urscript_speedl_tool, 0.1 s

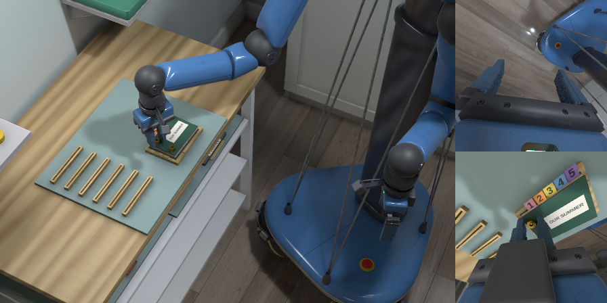R -195 1551 1284, 0 100 0, 83 0 56, 23. L 369 1502 996, -3 100 -1, 11 1 99, 94. Base. Camera 1607, 0 78 62, 100 0 0

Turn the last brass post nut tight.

speedl(in_tool([0.001, -0.005, 0.002, 0.01, 0.00, -1.95]), a=5) # right
rq_move(191) # right
speedl(in_tool([0.000, 0.000, 0.000, 0.00, 0.00, 0.00]), a=5) # left
rq_move(0) # left
set_base([0.000, 0.000, 0.00])
